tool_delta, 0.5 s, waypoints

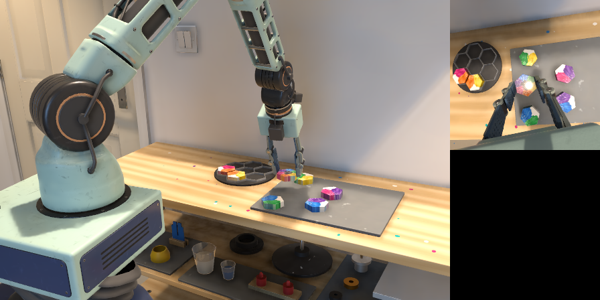R 141 452 1171, 14 93 34, 92 0 -38, 48. Camera 531, -1 32 95, 100 5 0

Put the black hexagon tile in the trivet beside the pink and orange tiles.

R567394514486499537491
